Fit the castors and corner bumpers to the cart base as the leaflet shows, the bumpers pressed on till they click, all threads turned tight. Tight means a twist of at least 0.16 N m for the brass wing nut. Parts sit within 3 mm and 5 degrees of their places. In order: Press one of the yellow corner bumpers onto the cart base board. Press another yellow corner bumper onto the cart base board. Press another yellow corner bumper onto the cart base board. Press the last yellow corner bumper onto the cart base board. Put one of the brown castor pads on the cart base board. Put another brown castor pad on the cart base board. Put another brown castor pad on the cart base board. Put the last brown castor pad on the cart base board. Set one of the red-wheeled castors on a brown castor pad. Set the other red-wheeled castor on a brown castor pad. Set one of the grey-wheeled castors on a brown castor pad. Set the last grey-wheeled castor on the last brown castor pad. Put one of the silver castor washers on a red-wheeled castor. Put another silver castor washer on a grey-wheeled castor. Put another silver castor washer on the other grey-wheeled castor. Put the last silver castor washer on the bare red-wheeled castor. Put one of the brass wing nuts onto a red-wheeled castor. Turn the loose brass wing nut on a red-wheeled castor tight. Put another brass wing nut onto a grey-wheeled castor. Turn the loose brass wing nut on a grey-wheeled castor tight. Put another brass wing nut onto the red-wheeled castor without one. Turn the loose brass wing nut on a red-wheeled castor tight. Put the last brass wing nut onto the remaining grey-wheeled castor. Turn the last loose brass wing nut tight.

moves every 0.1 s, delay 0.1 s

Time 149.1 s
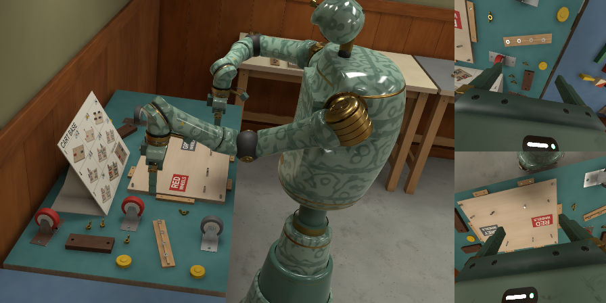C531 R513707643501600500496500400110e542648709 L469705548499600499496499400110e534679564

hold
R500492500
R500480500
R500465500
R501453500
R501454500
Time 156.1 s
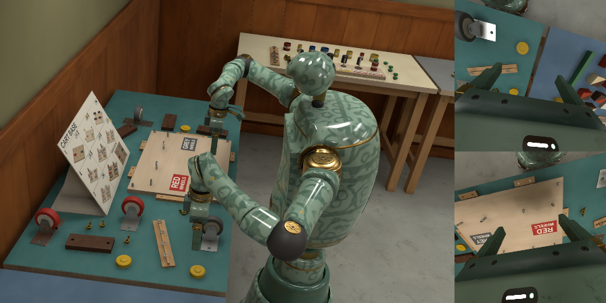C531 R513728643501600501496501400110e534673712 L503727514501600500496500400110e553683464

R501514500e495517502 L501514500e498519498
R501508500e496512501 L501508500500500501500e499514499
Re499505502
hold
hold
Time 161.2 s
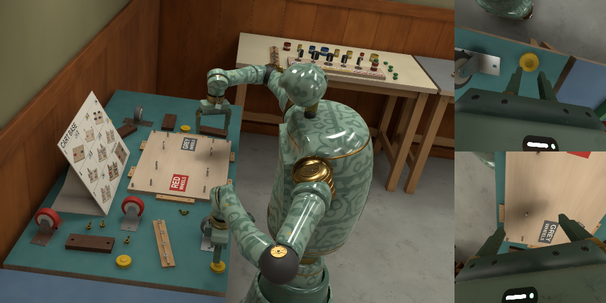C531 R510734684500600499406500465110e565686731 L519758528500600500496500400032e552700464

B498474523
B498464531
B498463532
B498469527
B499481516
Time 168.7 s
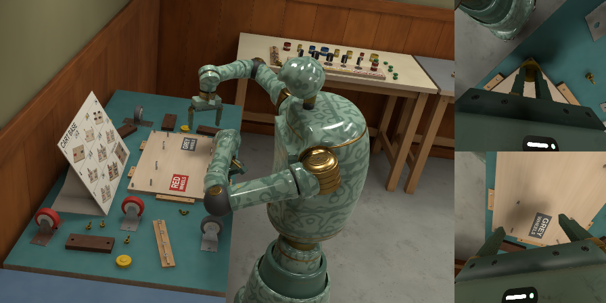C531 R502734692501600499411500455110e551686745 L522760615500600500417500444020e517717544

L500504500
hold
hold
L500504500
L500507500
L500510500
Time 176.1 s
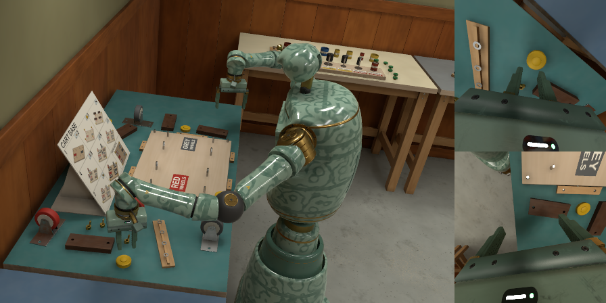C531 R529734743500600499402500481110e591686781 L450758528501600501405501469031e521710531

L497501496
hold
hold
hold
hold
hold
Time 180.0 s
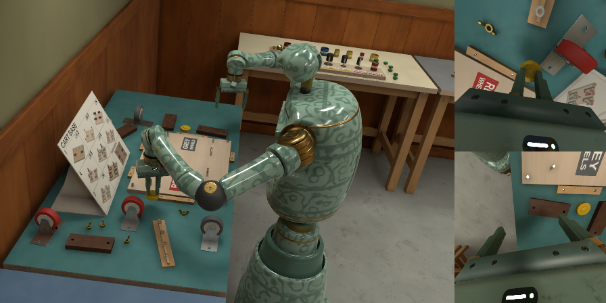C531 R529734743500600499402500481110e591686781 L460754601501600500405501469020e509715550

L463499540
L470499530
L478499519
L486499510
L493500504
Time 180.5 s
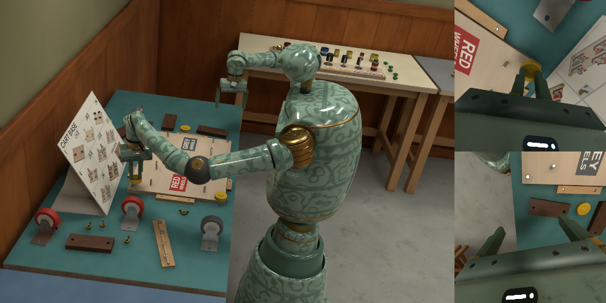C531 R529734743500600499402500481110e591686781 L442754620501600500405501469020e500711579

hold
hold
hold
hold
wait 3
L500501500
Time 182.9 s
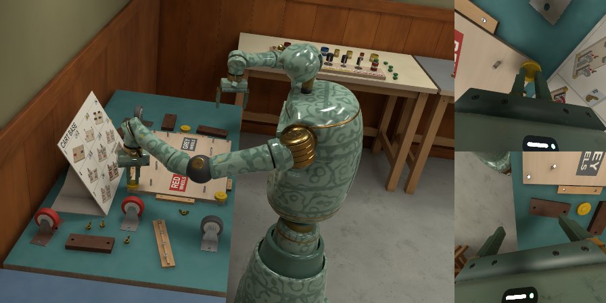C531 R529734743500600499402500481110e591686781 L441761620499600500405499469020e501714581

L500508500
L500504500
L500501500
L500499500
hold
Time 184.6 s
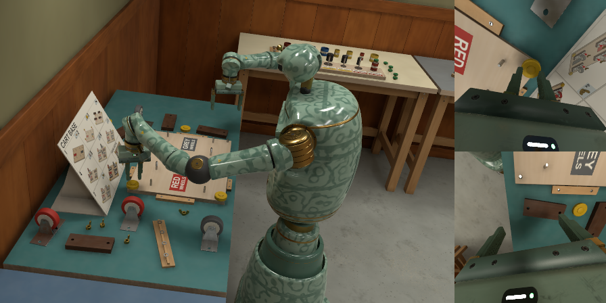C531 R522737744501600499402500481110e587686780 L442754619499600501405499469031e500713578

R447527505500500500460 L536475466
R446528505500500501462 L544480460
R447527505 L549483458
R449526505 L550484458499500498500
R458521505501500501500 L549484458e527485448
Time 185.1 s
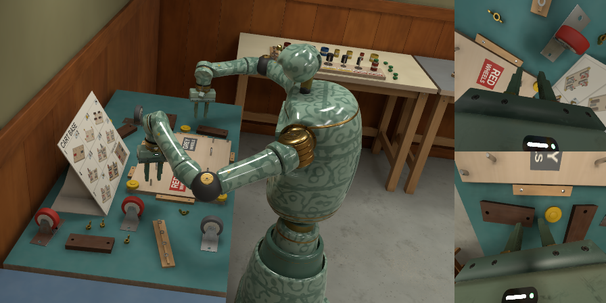C531 R494751746501600498402501481032e564691773 L463743601498600501405498469031e507709550

R469516504 L548484458e532485450
R481510502 L548483458e536482452
R490505501 L547484460e538481457
R496501500 L538488468
L527491477
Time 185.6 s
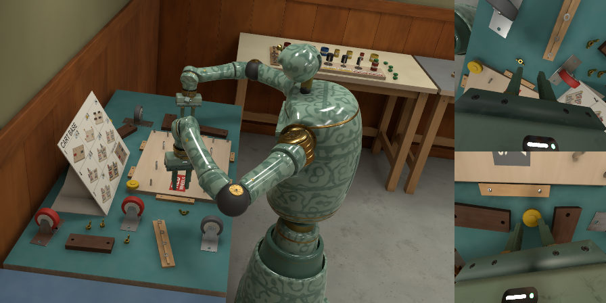C531 R481758747501600499402500481032e551695764 L489734580499600500405499469031e529699522

R499500500 L515495487
hold
hold
hold
hold
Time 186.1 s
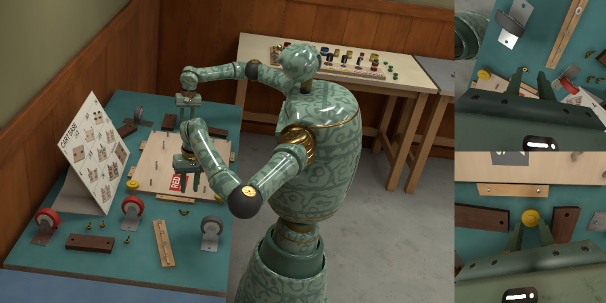C531 R481758747500600499402500481032e551695764 L493733577500600500405500469031e533697519

hold
hold
R500511501
R499521501
R499521501
R499513500
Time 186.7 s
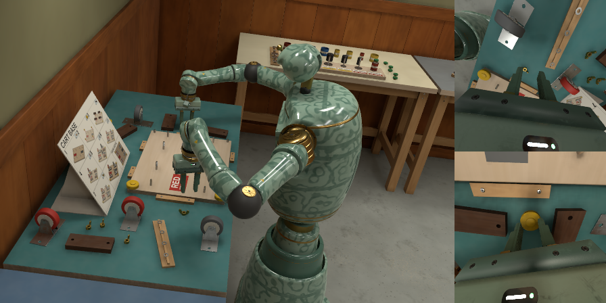C531 R481763747500600499402500481032e551697764 L493733577500600500405500469031e533697519

R501506500
R501502500
hold
hold
R501502500500500500468
hold
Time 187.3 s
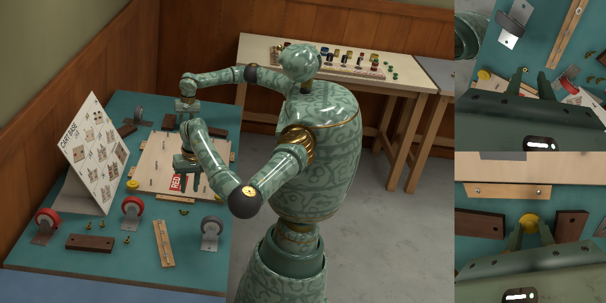C531 R480765747500600499402500481027e550699763 L493733577500600500405500469031e533697519

hold
hold
R501496500
R503486499
R511476494
R523473487
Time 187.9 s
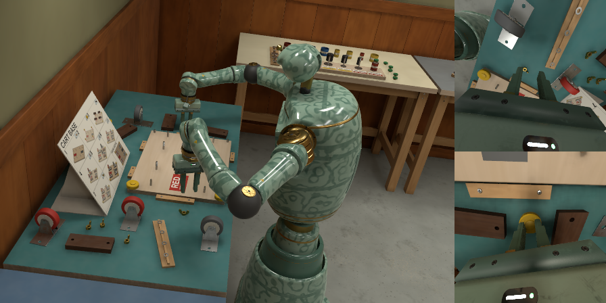C531 R481763747500600499402500481020e551697764 L493733577500600500405500469031e533697519

R536476480
R546482475
R552486471
R554488469
R554489469
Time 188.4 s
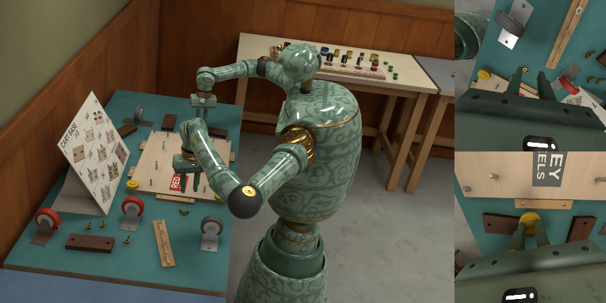C531 R500753737500600500402499481020e564692773 L493733577500600500405500469031e533697519

R553491470
R546497475
R535505481499500500500
R522509488
R511509494
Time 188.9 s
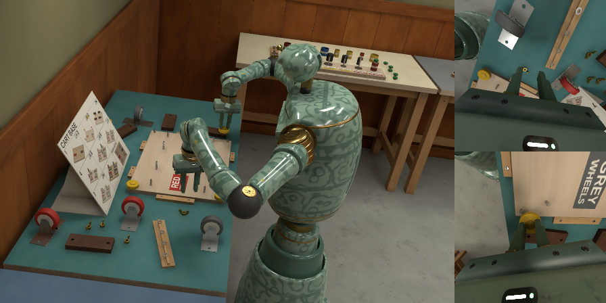C531 R526751724500600500402500481020e575692777 L493733577500600500405500469031e533697519

R504507498
hold
hold
hold
hold
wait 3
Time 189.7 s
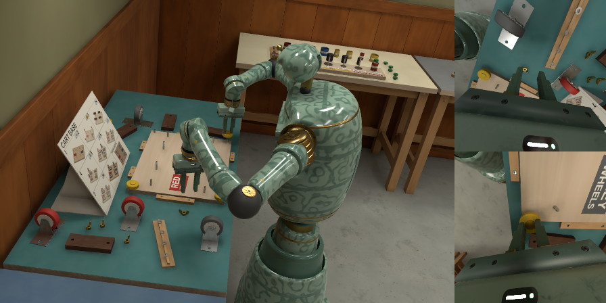C531 R528754722500600499402500481020e576694777 L493733577500600500405500469031e533697519

R503502499
R505504498
R504507498
R502509499
R501511500
R501512500
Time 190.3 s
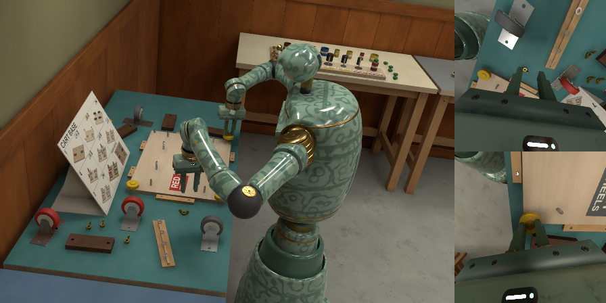C531 R530757722500600499402500481020e577695777 L493733577500600500405500469031e533697519

R501511500
R501508500
R500504500
hold
hold
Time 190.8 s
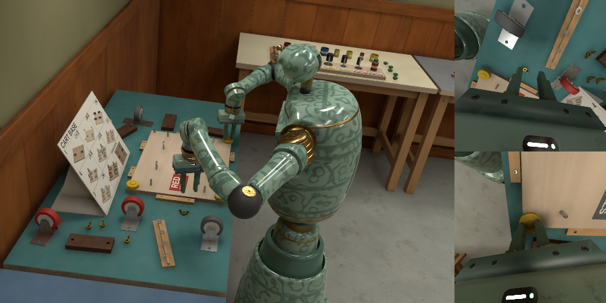C531 R530761722500600499402500481020e576697777 L493733577500600500405500469031e533697519

R501504500
R501508500
R501511500
R501513500
R501513500 L500500501
hold
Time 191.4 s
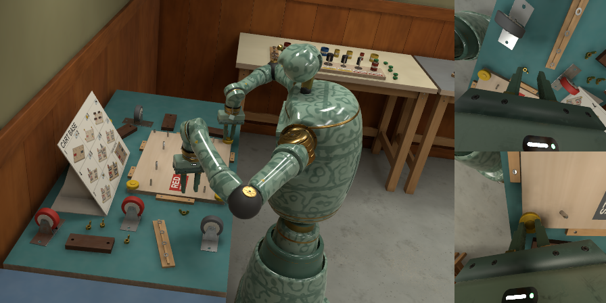C531 R530761722500600500402500481020e576697777 L493733576500600500405500469031e533697519

R501509500
R501504500
R501502500
R501500500
R501499500
hold
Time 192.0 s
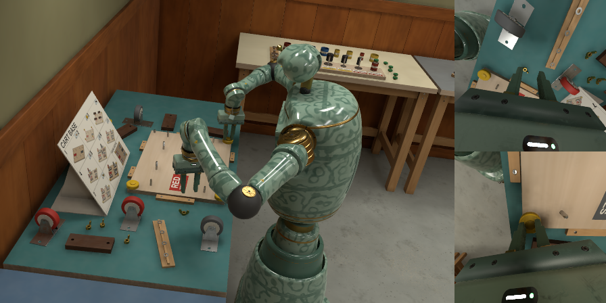C531 R530761722500600500402500481020e576697777 L493733577500600500405500469031e533697519

hold
R501499500500500500511
hold
hold
hold
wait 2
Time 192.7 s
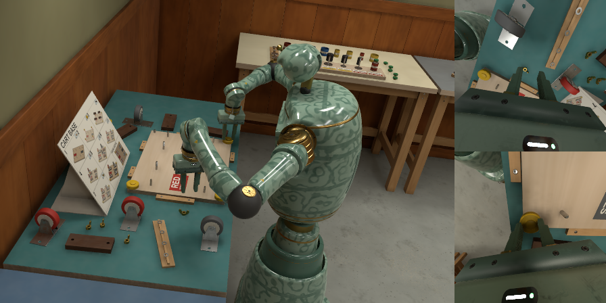C531 R530761722500600500402500481031e576697777 L493733577500600500405500469031e533697519

R500492500
R500484500
R500481500
R500484500
R500490500
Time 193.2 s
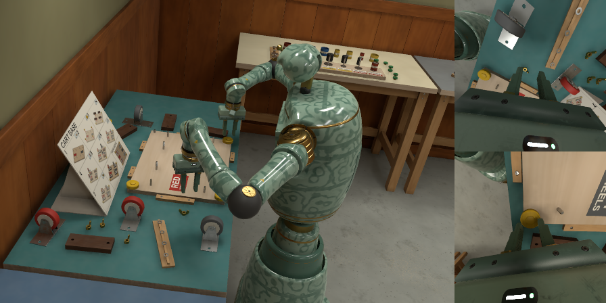C531 R530754722500600500402500481031e576694777 L493733577500600500405500469031e533697519

hold
hold
hold
B501498503
B504492512
B508484526
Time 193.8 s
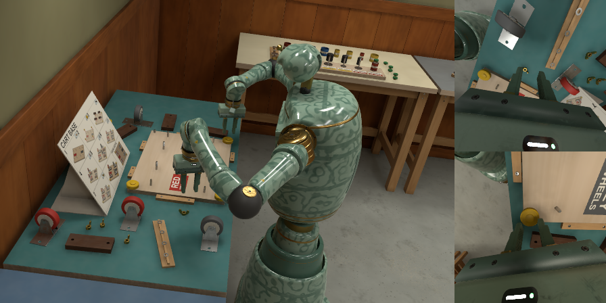C531 R528753722500600500402500480031e574694778 L494733576500600500405500468031e534697519

B513476540
B518468552
B522462561
B525458569
B526456574
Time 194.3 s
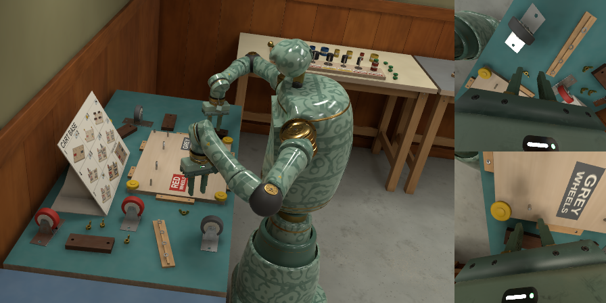C531 R510754724500600500407500464031e550694786 L500733574500600500412500452031e547697524

B527454577
B527454576
B526455574
B524459568
B521464560
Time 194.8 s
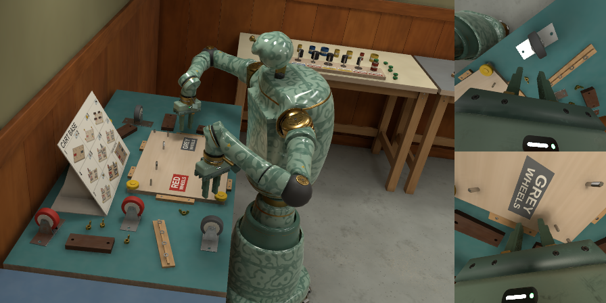C531 R479754720501600500420500439031e501694790 L512733574500600500429500430031e571697538

B517471548
B513477537
B508485524
hold
hold
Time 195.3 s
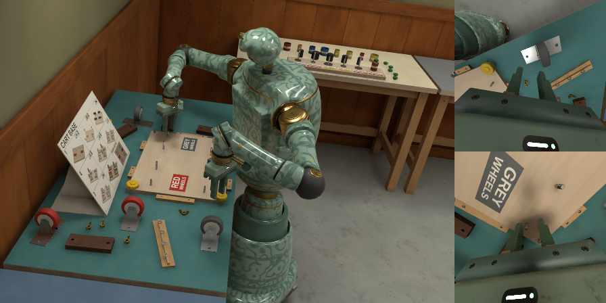C531 R464754714501600500430501429031e472694787 L517733574500600500439500421031e582697549

hold
hold
hold
hold
hold
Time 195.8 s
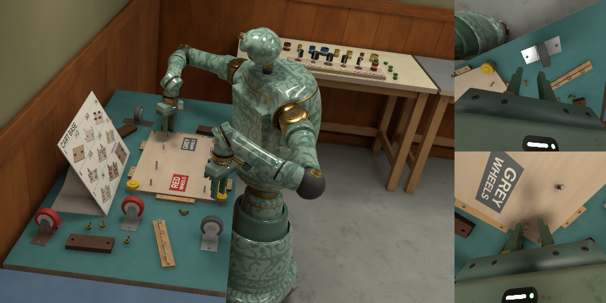C531 R465754714501600500430500429031e472694787 L517733574500600500439500421031e582697549

R486498502501500501500
R470497504503500502511
R453495508504500504500
R442493512505500505524
R438492517506500506500
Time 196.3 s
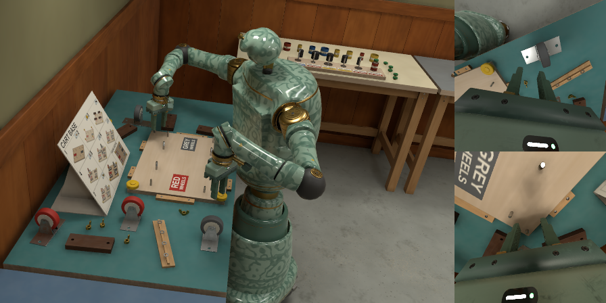C531 R447752717496600505430501429055e470692784 L517733574500600500439500421031e582697549

R437492520506500506512
R439492524506500506500
R440492528506500506500
R442492532506500506500
R444492535506500506500
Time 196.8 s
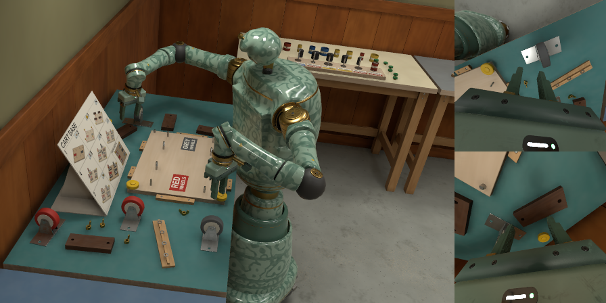C531 R417748727488598514429501429067e466689779 L517733574500600500439500421031e582697549

R446493538506500507500
R450495539506500506500
R460501535505500505500
R473508525504499504500
R485510515
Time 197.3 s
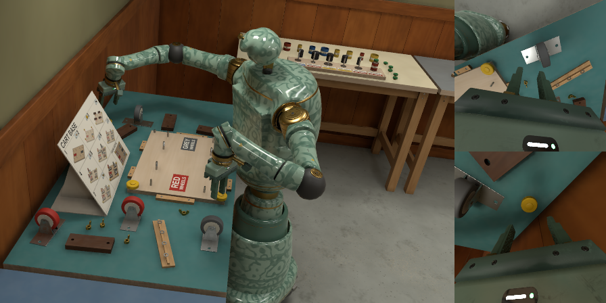C531 R392747745479595522429501429067e463688773 L517733574500600500439500421031e582697549

R494509506501500502500
R499505501
hold
hold
hold
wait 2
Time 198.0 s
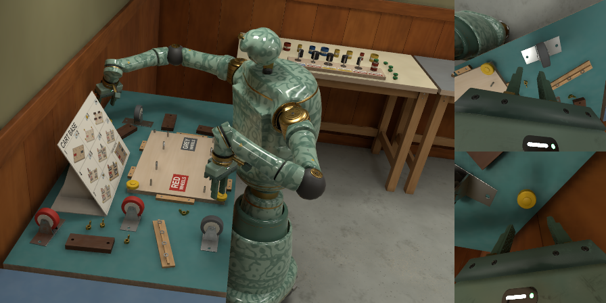C531 R389750747477595523429500429067e463690772 L517733574500600500439500421031e582697549

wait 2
R505513496496500496500
R508527492493500493500
R506535493494500495500
R503534497497500498500
R502527499
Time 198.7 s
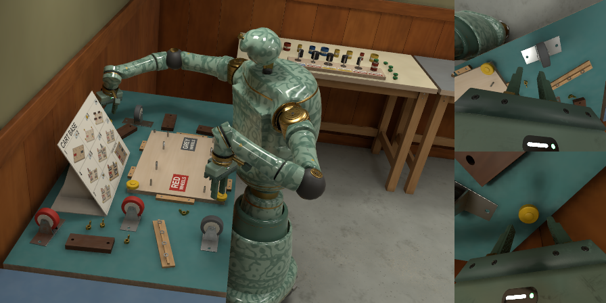C531 R391761744484597517429500429067e462694771 L517733574500600500439500421031e582697549

R501519500
R501510500
hold
hold
hold
hold
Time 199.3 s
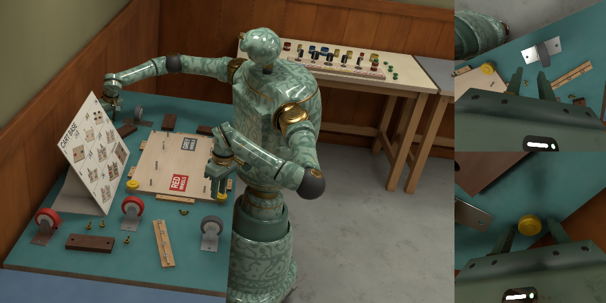C531 R391768744484597516429500429067e462699770 L517733574500600500439500421031e582697549

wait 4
R501498500500500500460
R501498500500500500460
R500499501500500500460
R500500501500500500490
R501493499500500500490
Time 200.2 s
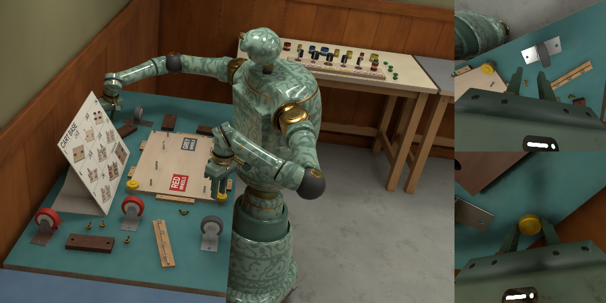C531 R391768745484597516429500429045e462698770 L517733574500600500439500421031e582697549

R502482498500500500490
R507474493
R518475484
R531481475
R545489467
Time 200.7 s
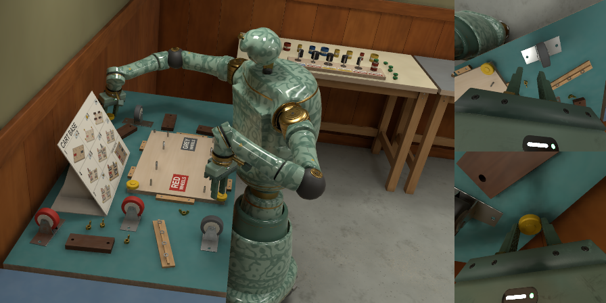C531 R399758738484597516429500429045e464693774 L517733574500600500439500421031e582697549

R555495467499500500500
R561498472
R565499480
R566499487
R560499493
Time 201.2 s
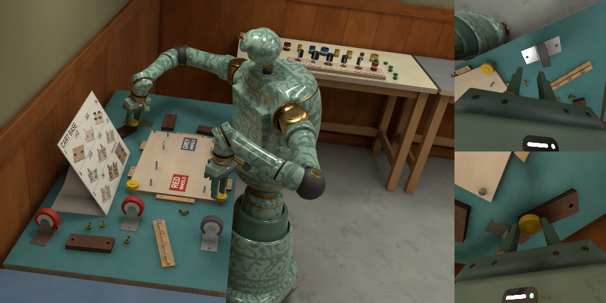C531 R431756727483597516430499429045e470692784 L517733574500600500439500421031e582697549

R550499499
R535500502
R522500502
R511500501
hold
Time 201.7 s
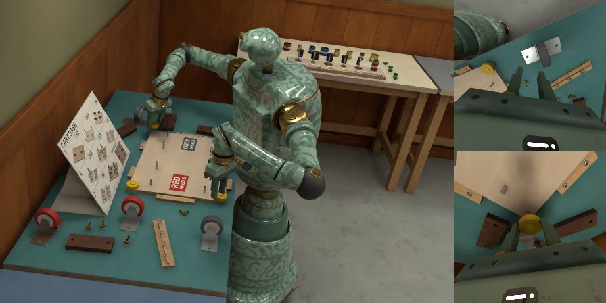C531 R448756727484597516430500429045e473692788 L517733574500600500439500421031e582697549

R501500500
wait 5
R501501500
R502504499
R502507499
R501509500
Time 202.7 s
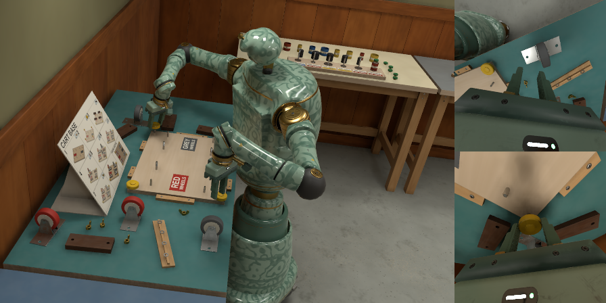C531 R448757727484597516429500429045e473692788 L517733574500600500439500421031e582697549

R501511500
R501512500
R500510500
R500508501
hold
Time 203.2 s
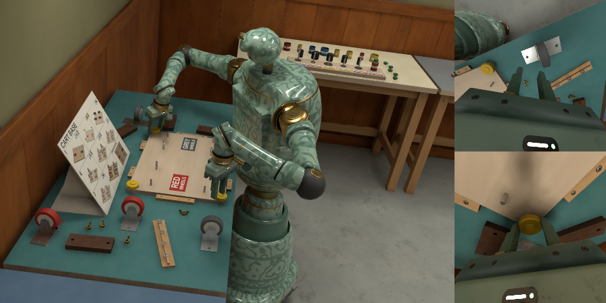C531 R448763727484597516429500429045e473695788 L517733574500600500439500421031e582697549

R501501500
hold
hold
R501501500499500499513
hold
R500500500500500500500
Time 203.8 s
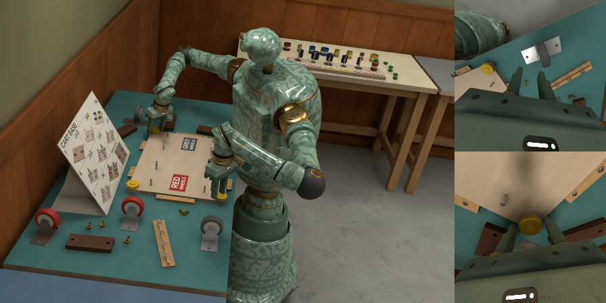C531 R448764727485598516429500429058e473695788 L517733574500600500439500421031e582697549

hold
R500497500497500498500
R500494501493500493500
R500492501490500490500
R500491500489500490500
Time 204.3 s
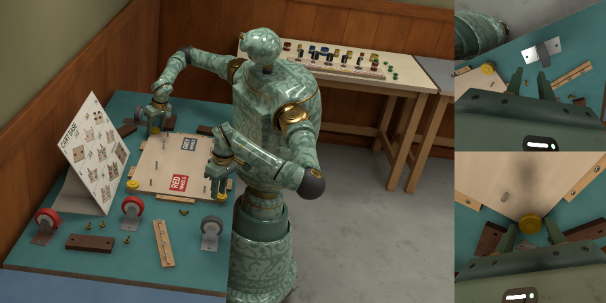C531 R448762727491599510429501429058e474695789 L517733574500600500439500421031e582697549

R500492500491500492500
hold
hold
hold
R501500500500500500472
hold
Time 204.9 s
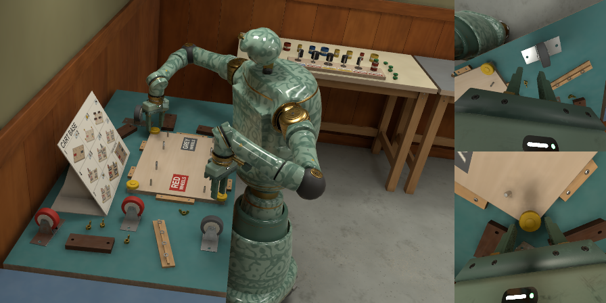C531 R448760727500600500430500429058e477694793 L517733574500600500439500421031e582697549

hold
hold
R500501500
R500504500
R501504501500500500470
R501502501
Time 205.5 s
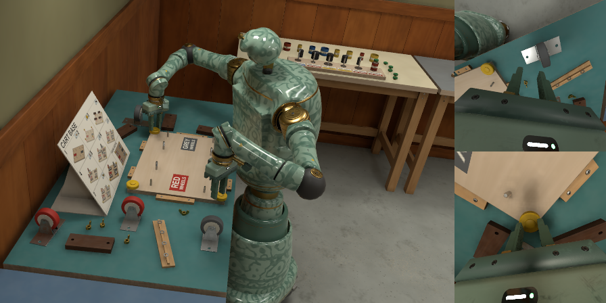C531 R448761727500600500430500429030e477694793 L517733574500600500439500421031e582697549

hold
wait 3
R500505500
R500508500
R501511501
R501513501
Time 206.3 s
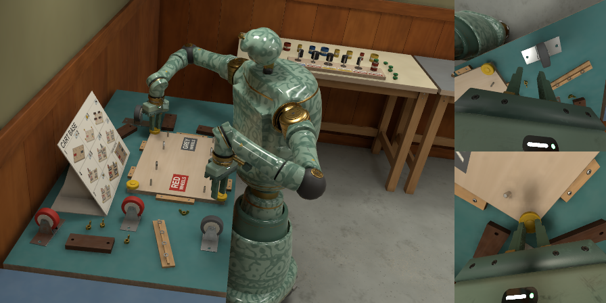C531 R448761727500600500430500429020e477694793 L518733574500600500439500421031e582697549

R501513501
hold
R501508501
R501504501
R501501501
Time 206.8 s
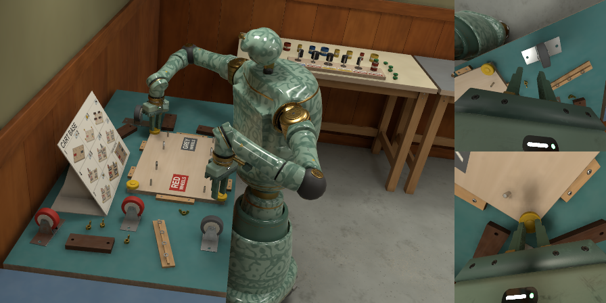C531 R448761727500600500430500429020e477694793 L518733574500600500439500421031e582697549

R501499500
hold
hold
R500499500500500500511
hold
hold
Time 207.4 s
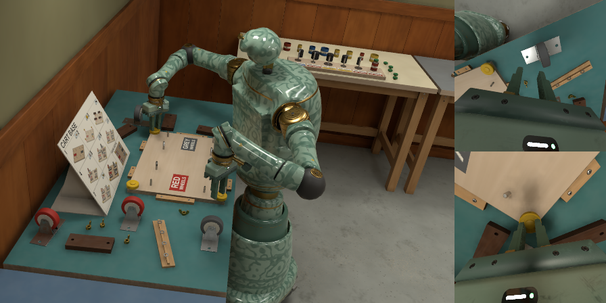C531 R448761727500600500430500429022e477694793 L517733574500600500439500421031e582697549

hold
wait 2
R499488500500502500500
R496478500500505500508
R487479499500513500500
R478487499500523500522
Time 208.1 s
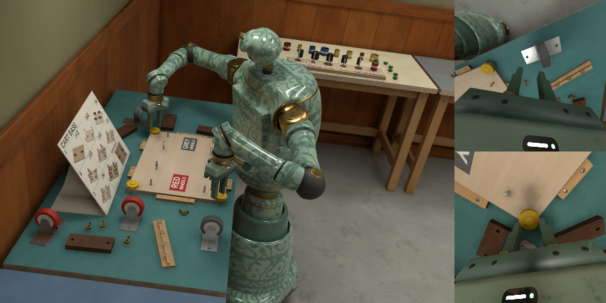C531 R447755727500600500426500433039e477693792 L517733574500600500439500421031e582697549

R469495498500531500500
R465501498500536500518
R464505498500538501500
R463507498500538501500
R463508498500538501500
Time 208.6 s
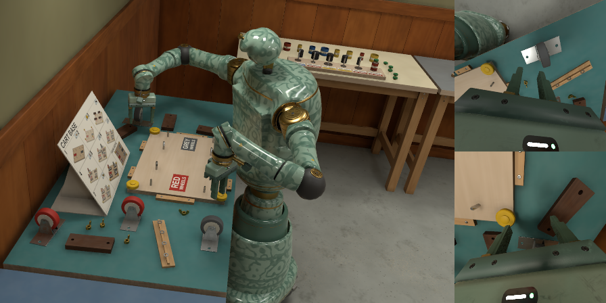C531 R432754725501600500402501481080e471694786 L517733574500600500439500421031e582697549

R464507498500537501500
R470507499500531501500
R478505499500524501500
R486503500500516501500
R492502500500509501500
